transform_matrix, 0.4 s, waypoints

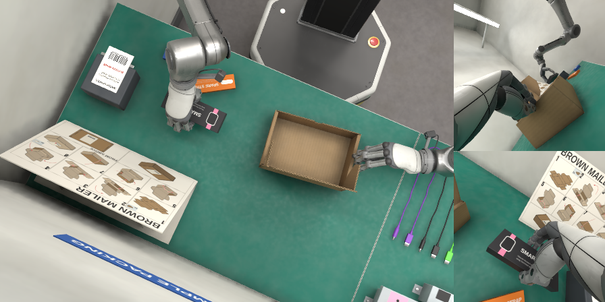R 550 -298 101, -18 12 -98, 98 -8 -19, 53, tips 13 15 134, 25 84 135, 7 84 135, -11 84 131. L 519 163 81, 40 -71 -58, -2 63 -78, 0, tips 18 -48 133, 25 -62 137, 7 -57 135, -11 -52 132. Base. Camera 788 -110 1414, -13 -5 -99, -34 94 0
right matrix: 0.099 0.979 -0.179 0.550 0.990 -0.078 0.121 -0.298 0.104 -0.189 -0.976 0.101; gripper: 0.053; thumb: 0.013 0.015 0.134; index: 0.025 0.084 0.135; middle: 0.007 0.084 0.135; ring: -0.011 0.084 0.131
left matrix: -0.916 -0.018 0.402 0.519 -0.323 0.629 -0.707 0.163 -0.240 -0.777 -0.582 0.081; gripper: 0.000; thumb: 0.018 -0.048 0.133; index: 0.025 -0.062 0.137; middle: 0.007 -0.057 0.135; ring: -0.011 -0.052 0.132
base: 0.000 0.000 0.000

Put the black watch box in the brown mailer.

right matrix: 0.038 0.988 -0.147 0.499 0.996 -0.025 0.090 -0.207 0.085 -0.150 -0.985 0.116; gripper: 0.039; thumb: 0.013 0.028 0.132; index: 0.024 0.077 0.134; middle: 0.007 0.080 0.134; ring: -0.011 0.082 0.131
left matrix: -0.915 -0.021 0.402 0.519 -0.322 0.638 -0.699 0.161 -0.242 -0.769 -0.591 0.074; thumb: 0.017 -0.049 0.133; index: 0.024 -0.054 0.135; middle: 0.007 -0.056 0.135
